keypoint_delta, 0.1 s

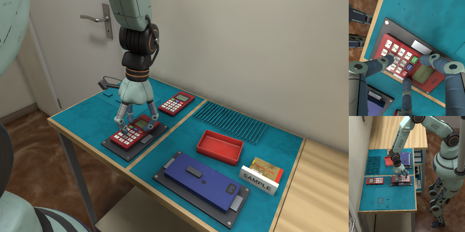R -101 425 501, -10 99 -13, 57 16 80, 53, tips 0 -35 146, 30 17 146, -29 17 146. Base. Camera 471, 2 61 79, 100 -4 0

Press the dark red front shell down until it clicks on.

R500506500497499495503501503t500500500i500501500m499500500 B500500500
